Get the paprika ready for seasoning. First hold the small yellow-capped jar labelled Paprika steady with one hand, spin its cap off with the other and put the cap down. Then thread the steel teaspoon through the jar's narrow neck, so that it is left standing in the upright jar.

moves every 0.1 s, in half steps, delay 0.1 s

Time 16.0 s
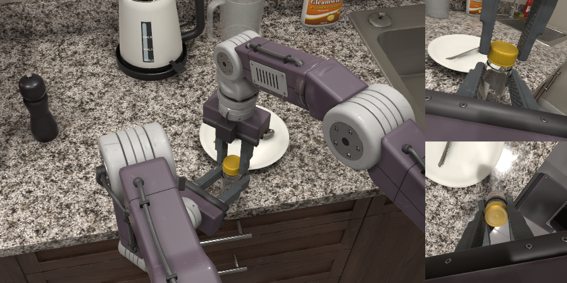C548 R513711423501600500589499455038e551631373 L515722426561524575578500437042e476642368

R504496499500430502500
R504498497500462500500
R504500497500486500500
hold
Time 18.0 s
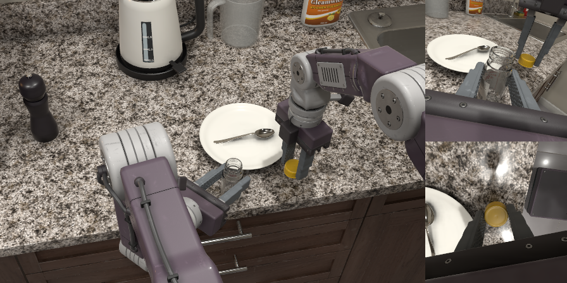C548 R546728433500600500551500414038e567628382 L516722426561524575577500437042e476642368

R504518497
R502506498
hold
hold
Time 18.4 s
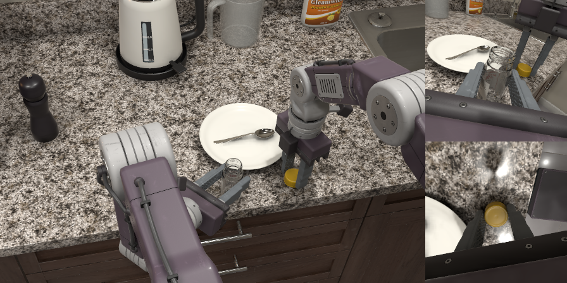C548 R546733433500600500551500414038e567631383 L516722426561524575577500437042e476642368

hold
R502498498
R501498496
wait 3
R500498498500500500522
hold
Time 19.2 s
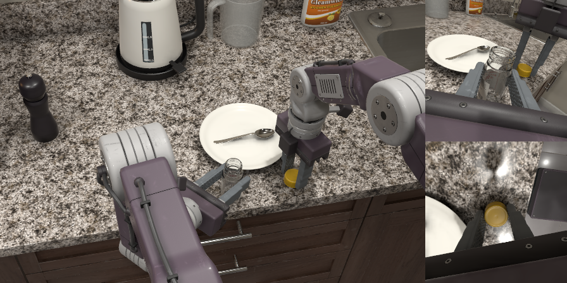C548 R546733433500600500551500414038e567631383 L516722426561524575577500437042e476642368

hold
hold
hold
hold
R502486500
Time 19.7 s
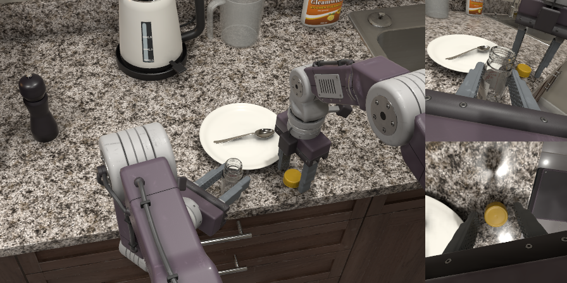C548 R546733433500600500551500414060e566631383 L516722426561524575577500437042e476642368

R502464500
R499438504502502500500
R492416512506504501500
R476422535513510502490
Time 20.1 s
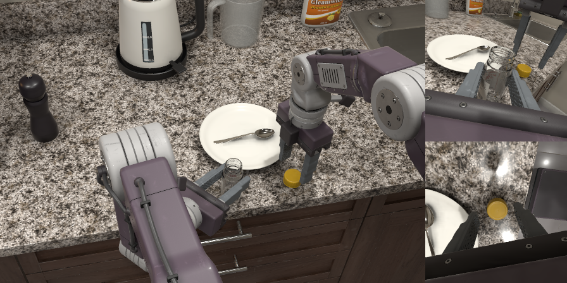C548 R546724434500600501551501414060e567627381 L516722426561524575577500437042e476642368

R458452567523522504500
R441482588532530508482
R430496595535532514500
R431512586534530516476
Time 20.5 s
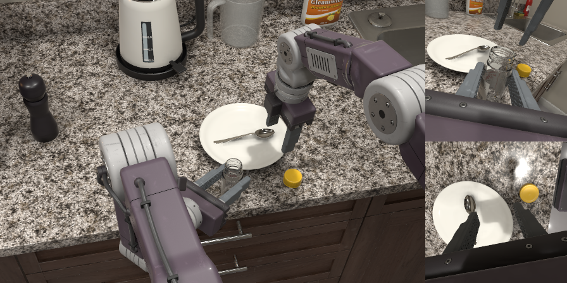C548 R536715448498598519536518408060e564627380 L516722426561524575578500437042e476642368

R438534571529526515500
R456548547523518512500
R477550521514510508500
R495536505
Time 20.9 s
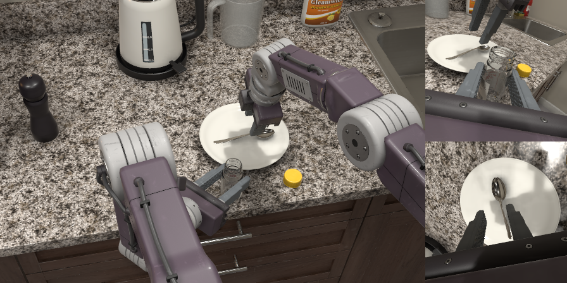C548 R525722461494593536518536409036e559643382 L515722426561524575577500437042e476642368

R500518498
hold
hold
hold
R504500497500498500483
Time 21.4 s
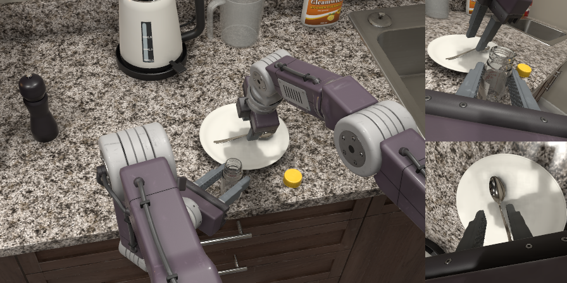C548 R524726462494592537517538409036e558646382 L515722426561524575578500437042e476642368

R504504497500498502500
R504510497
R502510498
R502510498
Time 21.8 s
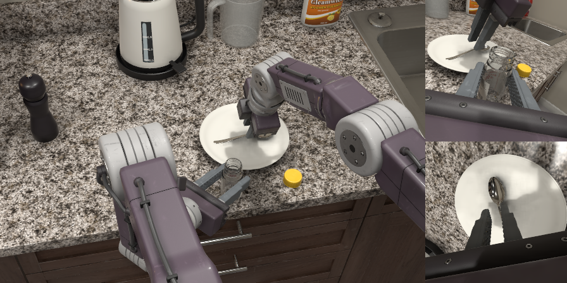C548 R525728462492592537518538409019e559646382 L515722426561524575577500437042e476642368

R502508498
R504508497
R503508495
R503506495
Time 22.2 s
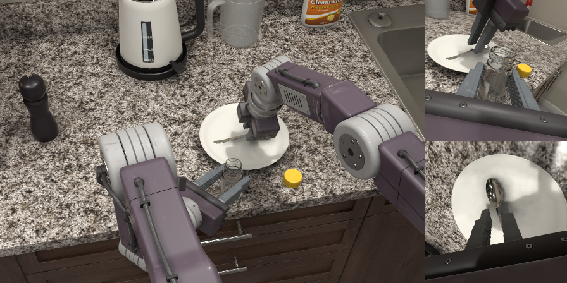C548 R525730462492592537518538409019e559648382 L515722426561524575577500437042e476642368

R502504498
R502504498
R502504498
R502502498
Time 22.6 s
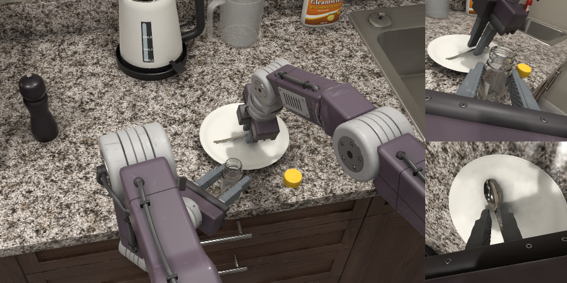C548 R525732462493592537518538409019e559649382 L515722426561524575577500437042e476642368

R502502498
R502498498500500500481
hold
hold
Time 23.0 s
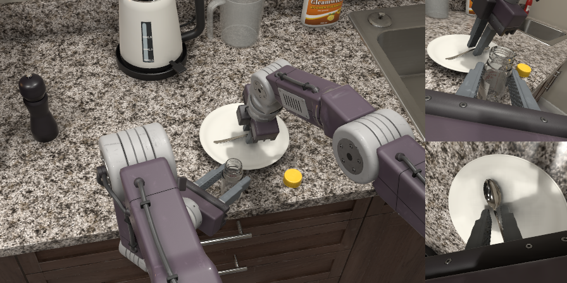C548 R525732462493592537518538409009e559650382 L516722426561524575577500437042e476642368

R503498495
hold
hold
R502476500
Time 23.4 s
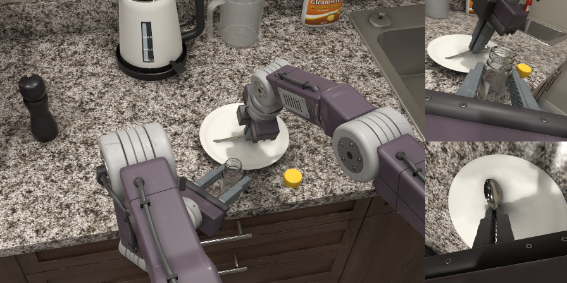C548 R525732462493592537518538409005e559650382 L515722426561524575577500437042e476642368

R500452500
R502424498498502502500
R504412489495510505500
R509418472484526513500
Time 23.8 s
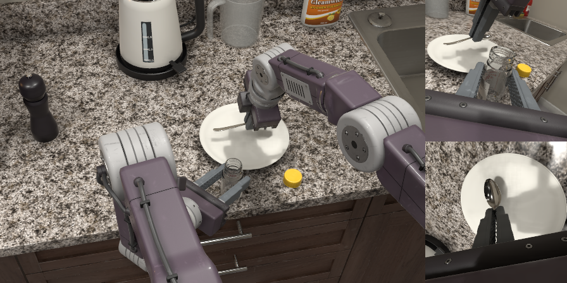C548 R524720462492593537516538409005e559644382 L515722426561524575577500437042e476642368

R512438455473542519500
R510460447468550524500
R508478444466554525500
R504488444466554523500
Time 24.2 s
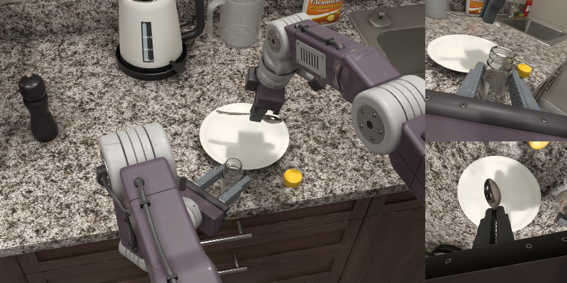C548 R526709454487596523483521404005e562633381 L515722426561524575577500437042e476642368

R502490445463554521500
R497490443461554520500
R496488444461554520500
R494484446461552518500
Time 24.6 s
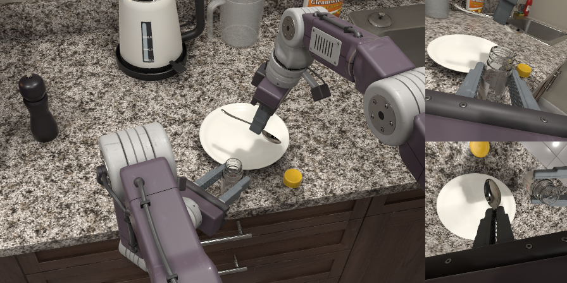C548 R525707443478597505445491417005e565629381 L515722426561524575577500437042e476642368

R490482447461552518500
R488480449458550516500
R486476450456550516500
R485474452454548515500
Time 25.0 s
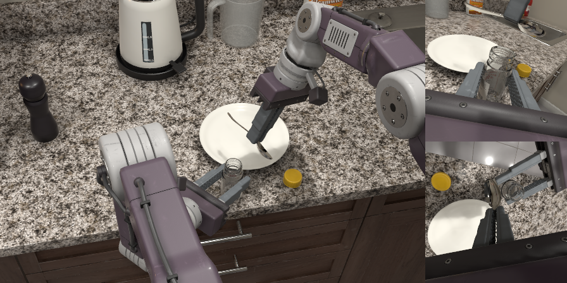C548 R523703432464593488422463449005e569627382 L515722426561524575577500437042e476642368

R483472454454546513500
R482472459452546513500
R483468463452546513500
R482466467450544514500
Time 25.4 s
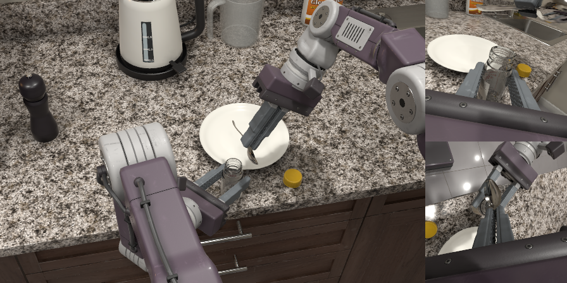C548 R519697424448581473417445494005e572626383 L515722426561524575577500437042e476642368

R482464471449542512500
R483464475449540512500
R482462479447540512500
R483460487448538514500
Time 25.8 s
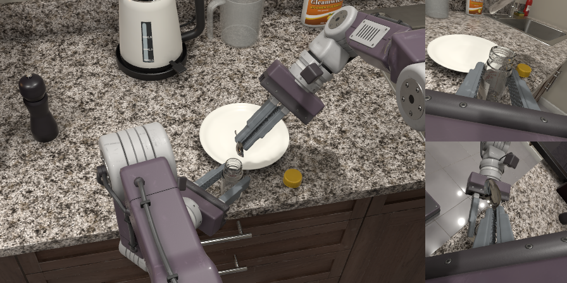C548 R514690419432564465427445540005e575626384 L515722426561524575577500437042e476642368

R486460492446536514500
R489462498445536512500
R493462503443534513500
R496466509444532515500
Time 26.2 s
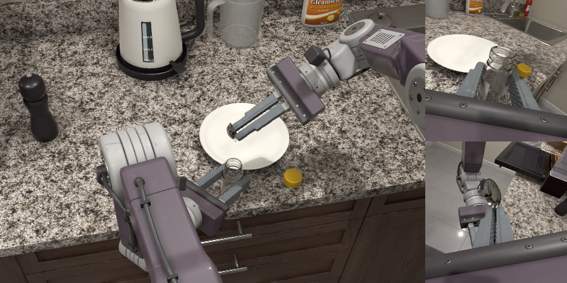C548 R511682418417543464447462576005e579627385 L516722426561524575577500437042e476642368

R497474515446532516500
R501500518450528516500
R505522517458522512500
R504536509475512507500
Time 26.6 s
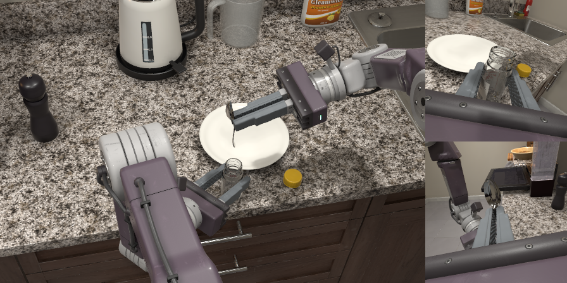C548 R511679421406520471469491595005e582631387 L516722426561524575578500437042e476642368

R502536502490504502500
R500522498
R499506496
R499498496502502500500
